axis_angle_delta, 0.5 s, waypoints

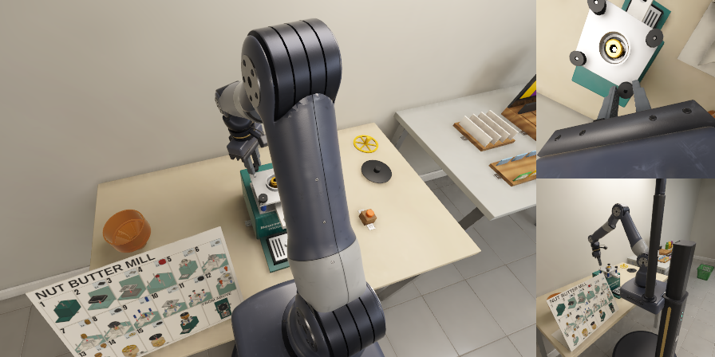R 504 22 252, -14 -15 -98, -71 71 -1, 26. Base. Head -17 53. Camera 13 132 850, 58 -18 -80, -30 -96 0

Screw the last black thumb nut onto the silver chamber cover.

position: -0.1 0.1 -2.3; rotation: 0.07 -0.07 -0.99 0.1; gripper: 1.9
base: 0.0 0.0 0.0
